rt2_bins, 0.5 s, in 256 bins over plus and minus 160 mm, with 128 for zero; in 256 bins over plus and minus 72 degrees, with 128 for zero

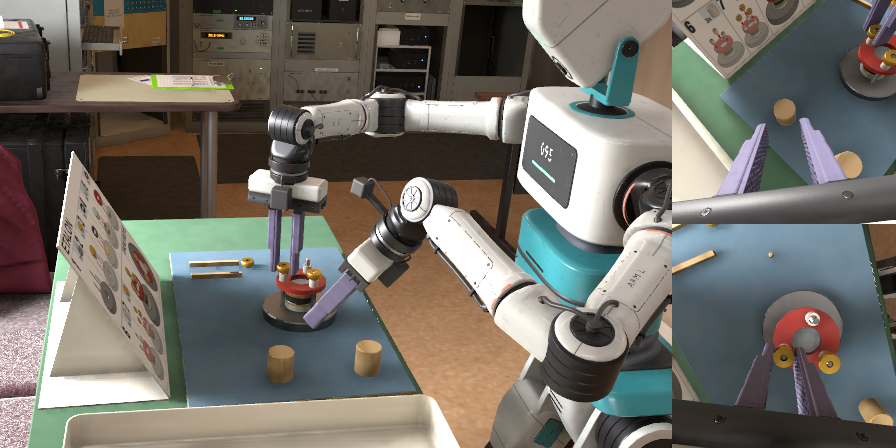R 543 -138 112, 0 0 -100, -91 41 0, 25. L 509 104 151, 47 -33 -82, -57 -82 0, 41. Base. Camera 689 1236 766, -16 -91 -38, -99 14 7

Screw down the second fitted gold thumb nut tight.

0 128 128 128 128 128 140 185 128 128 128 128 128 128 173 128 128 128
